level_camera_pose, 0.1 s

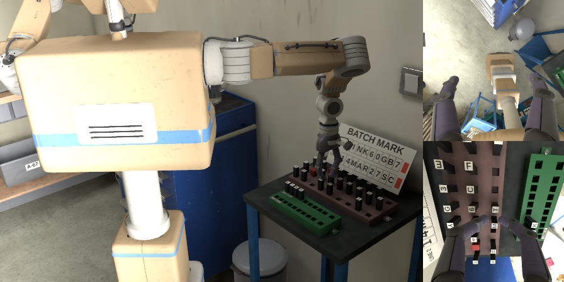R 316 771 1280, 0 100 -7, -82 -4 -57, 17, tips 0 -17 146, 0 17 147. L -307 470 1490, 0 100 0, 100 0 -9, 126, tips 0 75 146, 0 -74 147. Base. Camera 859, -3 44 90, 100 8 0
R579693570500600493418496443017t500500500i500500500 L423618623500600500600500491126t500500500i500500500 B500500500

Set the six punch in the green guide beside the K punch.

R587693573497600496418496443017
